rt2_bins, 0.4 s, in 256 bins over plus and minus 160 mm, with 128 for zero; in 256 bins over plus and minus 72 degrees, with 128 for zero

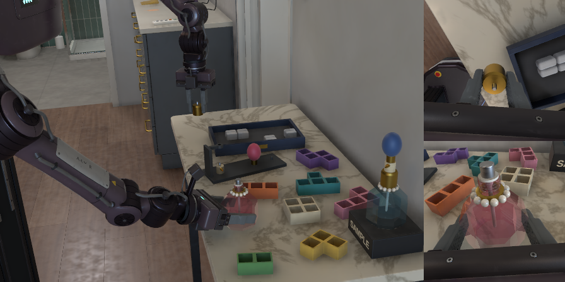R 550 -1 34, 70 63 -35, 67 -74 0, 76. L 337 470 101, 0 0 -100, 99 -11 0, 31. Base. Camera 756 -1038 657, -23 89 -39, 97 22 -5

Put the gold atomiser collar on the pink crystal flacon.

0 128 128 128 128 128 128 104 162 53 156 127 128 154 203 128 128 128
